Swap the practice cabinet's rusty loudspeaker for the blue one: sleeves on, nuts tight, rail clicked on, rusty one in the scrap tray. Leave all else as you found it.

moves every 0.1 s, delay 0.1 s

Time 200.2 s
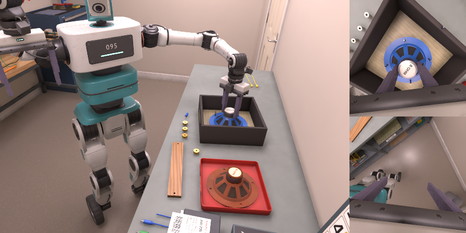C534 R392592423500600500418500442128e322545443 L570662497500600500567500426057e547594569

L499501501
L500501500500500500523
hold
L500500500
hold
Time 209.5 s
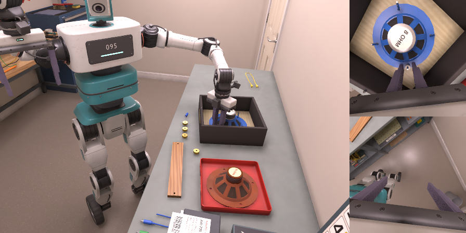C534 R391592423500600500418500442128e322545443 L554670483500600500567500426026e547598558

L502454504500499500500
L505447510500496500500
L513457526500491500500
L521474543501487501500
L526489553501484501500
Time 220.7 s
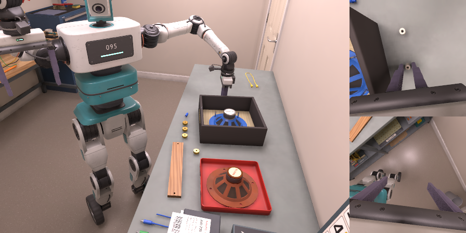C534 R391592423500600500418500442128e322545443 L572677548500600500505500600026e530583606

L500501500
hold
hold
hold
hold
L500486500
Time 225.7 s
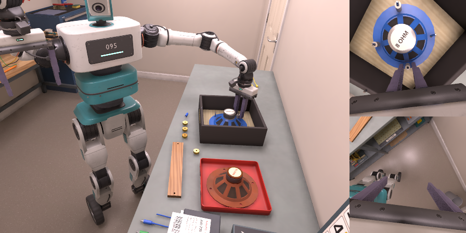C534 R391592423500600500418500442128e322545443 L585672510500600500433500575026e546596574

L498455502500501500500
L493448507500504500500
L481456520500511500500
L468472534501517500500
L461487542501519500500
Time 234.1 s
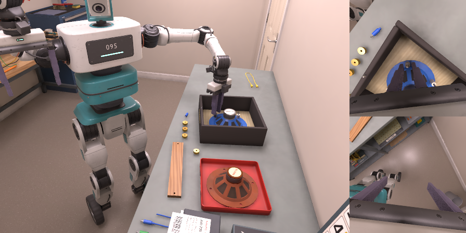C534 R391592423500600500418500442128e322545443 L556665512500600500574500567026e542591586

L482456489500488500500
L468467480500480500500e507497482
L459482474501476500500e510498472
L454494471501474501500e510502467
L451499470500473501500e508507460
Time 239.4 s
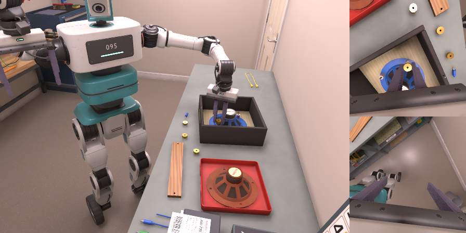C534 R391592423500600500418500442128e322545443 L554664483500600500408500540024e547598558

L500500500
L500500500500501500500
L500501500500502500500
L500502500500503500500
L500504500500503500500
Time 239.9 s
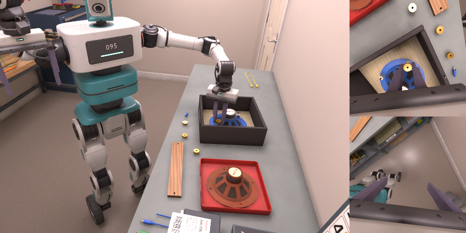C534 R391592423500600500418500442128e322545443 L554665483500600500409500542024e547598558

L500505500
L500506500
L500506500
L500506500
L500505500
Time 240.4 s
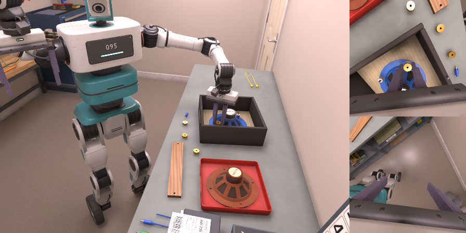C534 R391592423500600500418500442128e322545443 L554667483500600500410500543024e547599558

hold
hold
L500500500500511500500
L500500500500525500500
L500500499500541500500
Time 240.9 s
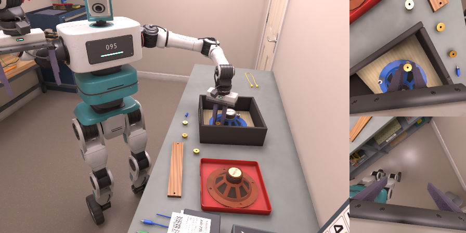C534 R391592423500600500418500442128e322545443 L554668483500600500416500554024e547600558

L500501499500553500500e501495500
L500501499500558500500
L500501500500559500500
L500501500500560500500
L500501500500560500500
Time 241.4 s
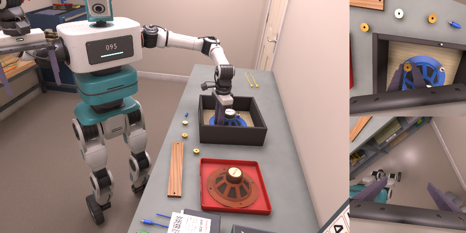C534 R391592423500600500418500442128e322546443 L554668483500600500512500599024e548598557

L500501500500559500500
L500501500500559500500
L500501500500560500500
L500501500500560500500e500497501
L500501501500560500500
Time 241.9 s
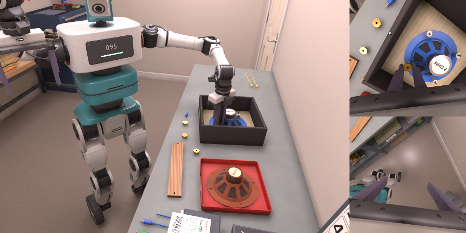C534 R391592423500600500418500442128e322545443 L554668483500600500595500532024e548597557

L500501501500559500500
L500501501500559500500
L500501501500560500500
L500501501500560500500
L501501501500559500500e501495500
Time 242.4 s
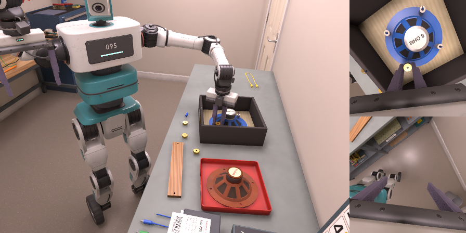C534 R391593423500600500418500442128e322545443 L554668483500600500578500437024e548597558

L501501501500559500500
L501501501500560499500
L501501501500560499500
L501500500500559500500
L501500500500559500500
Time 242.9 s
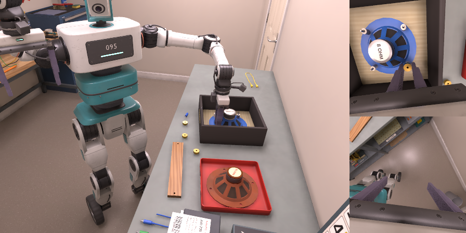C534 R391592423500600500418500442128e322545443 L554668483500600500477500403024e548595558

L501501500500558500500
L501501500500547500500
L501501500500532500510
hold
L501501500500497500500
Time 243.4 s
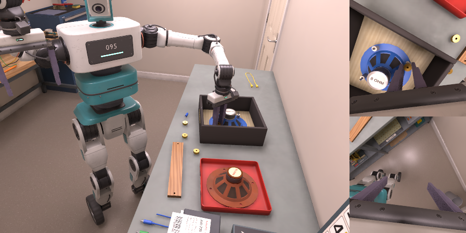C534 R391592423500600500418500442128e322545443 L554669483500600500413500451024e548595558

L500500499500472500500
L500499499500451500500e500498500
L500500499500442500500
L500500499500441500500
L500500500500440500500
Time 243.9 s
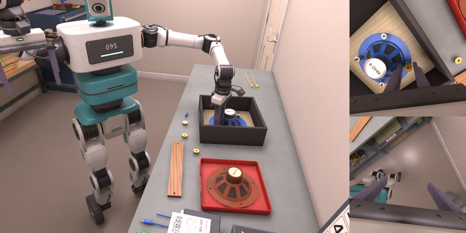C534 R391592423500600500418500442128e322545443 L554669483500600500467500406034e548596557

L500500500500440500500
L500500500500441500500
L500500500500441500500
L500500500499440500500e500499502
L500500500499440500500
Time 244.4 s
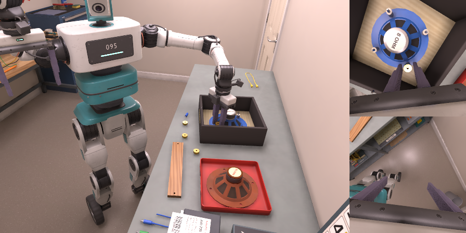C534 R391592423500600500418500442128e322545443 L554669483500600500571500429034e548597558

L500500500500441500500
L500500500500441500500
L500500500500440500500
L500500500500440500500
L500500500500441500500e500500500
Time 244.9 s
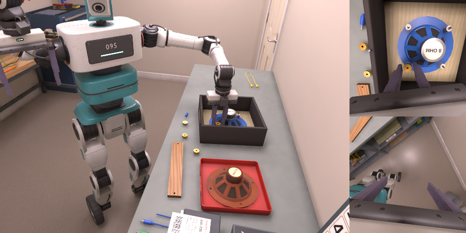C534 R391592423500600500418500442128e322545443 L554669483500600500594500533034e548598558

L500500500500441500500
L500500500500440500500
L500500500500440500500
L500501500500440500500
L500500500500441500500e500500501
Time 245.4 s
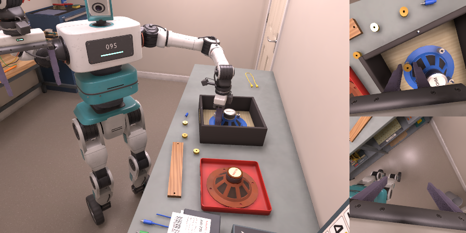C534 R391592423500600500418500442128e322545443 L554669483500600500511500599034e547599558

L500500500500441500500
L500500500500442500500
L500500500500448500500
L500500500500457500479
L500500500500472500500
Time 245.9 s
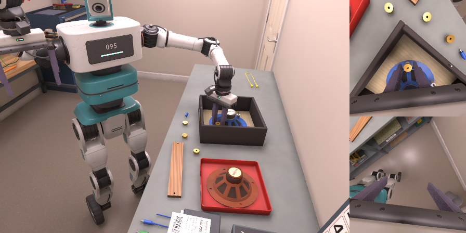C534 R391592423500600500418500442128e322545443 L554669483500600500420500560034e547600558

L500500500500486500500
hold
L500500500500499500500
hold
hold
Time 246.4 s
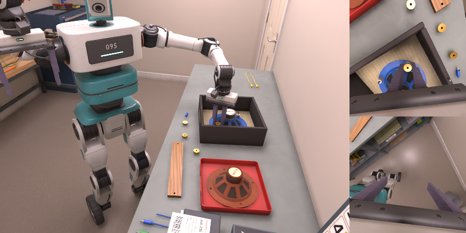C534 R391592423500600500418500442128e322545443 L554669483500600500410500543024e547600558

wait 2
L500500499500512500500
L500500499500525500500
L500500500500541500500e501495500
L500500500500553500500
L500500500500558500500
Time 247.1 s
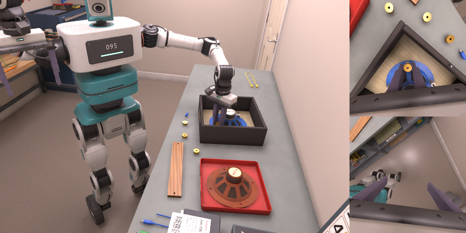C534 R391593423500600500418500442128e322545443 L554669483500600500448500585024e547599558

L500500500500559500500
L500500500500560500500
L500500500500560500500
L500500500500559500500
L500500500500559500500
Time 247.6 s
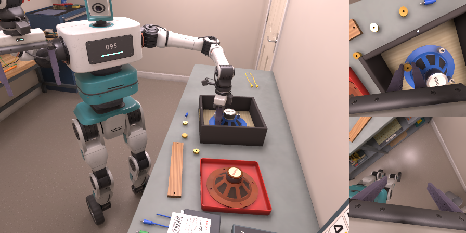C534 R391592423500600500418500442128e322545443 L554669483500600500563500578024e547598558

L500500500500560500500
L500500501500560500500e501495500
L500500501500560500500
L500500501500559499500
L500500501500559499500
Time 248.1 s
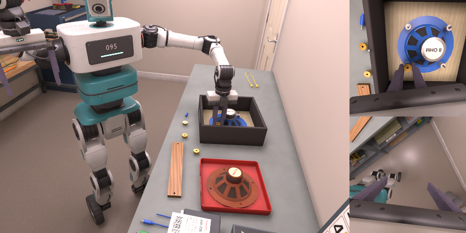C534 R391592423500600500418500442128e322546443 L554669483500600500597500478024e548597558

L501500501500560500500
L501500501500560500500
L501500501500559499500
L501500501500559499500
L501500500500560499500e500496501
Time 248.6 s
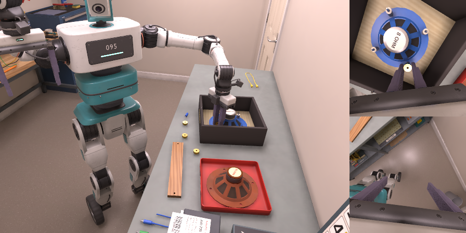C534 R391592423500600500418500442128e322545443 L554669483500600500533500406024e548597558

L501500500500560499500
L501500500500560500500
L501500500500559500500
L501500500500557499500
L501500500500546500500
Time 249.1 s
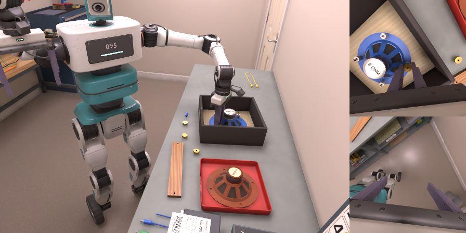C534 R391593423500600500418500442128e322545443 L554669483500600500430500428024e548596557

L501500500500532500510
hold
L501500499499497500500
L501500499499472500500
L499500500500451500500e501497500
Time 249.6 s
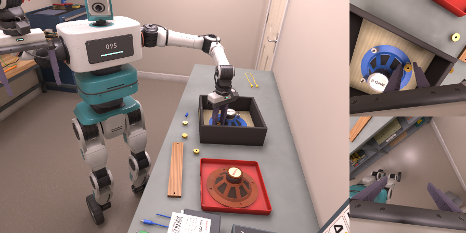C534 R391592423500600500418500442128e322545443 L554669483500600500430500429034e548596558

L499500500500442500500
L500500500500441500500
L500500500500441500500
L500500500500440500500
L500500500500440500500
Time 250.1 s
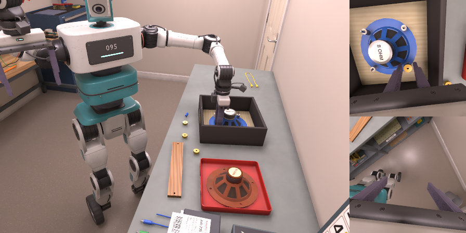C534 R391592423500600500418500442128e322546444 L554669483500600500523500403034e548596558

L500500500500441501500
L500500500500441500500
L500500500500440500500
L499500500499440500500
L500500500500440500500e500498501
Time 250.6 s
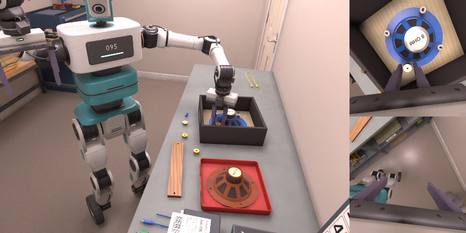C534 R391592423500600500418500442128e322546444 L554669483500600500598500478034e548597558

L500500500500441500500
L500500499500441500500
L500501500500440500500
L501500500500440500500
L500500501500441500500
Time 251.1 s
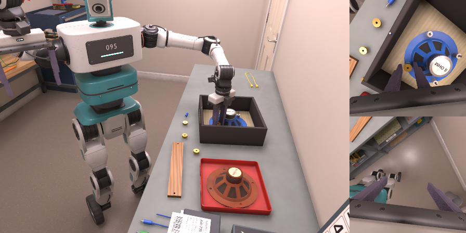C534 R391593423500600500418500442128e322545443 L554669483500600500562500578034e548598558

L500500500500441500500
L500500500500440500500
L500500500500440500500e500499501
L500500500500441500500
L500500500500442500500
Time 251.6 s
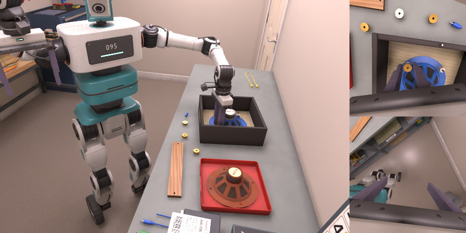C534 R391592423500600500418500442128e322545443 L554669483500600500457500590034e547598558

L499500500500448500500
L500500500500457500479
L500500500500472500500
L500500500500486500500
hold
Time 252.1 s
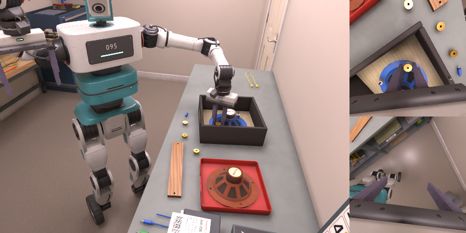C534 R391592423500600500418500442128e322545443 L554669483500600500410500544025e547600558

hold
hold
hold
L500500500500511500500
L500500500500525500500
L500500500500541500500
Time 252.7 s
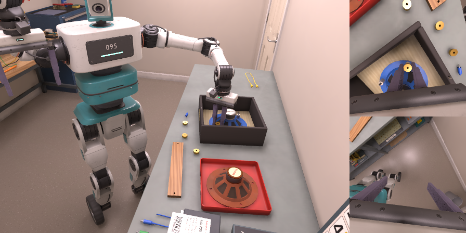C534 R391592423500600500418500442128e322545443 L554669483500600500424500565024e547600558

L500500500500553500500
L500500500500558500500e501495499
L500500500500560500500
L500500500500560500500
L500500500500559500500
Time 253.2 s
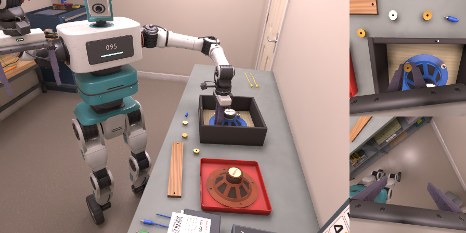C534 R391592423500600500418500442128e322545443 L554669483500600500512500599024e548598558

L500500500500559499500
L500500500500560499500
L500500500500560500500
L500500500501560500500
L500500501500559500500e501494498
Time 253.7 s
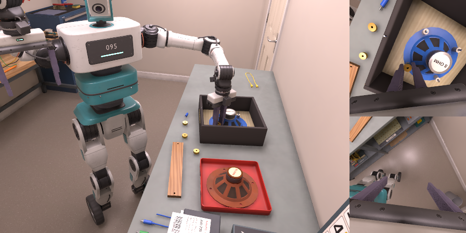C534 R391592423500600500418500442128e322545443 L554669483500600500598500521024e548598558

L500500501500559500500
L500500501500560500500
L501500501500560499500
L501500500500560499500
L501500500500559500500
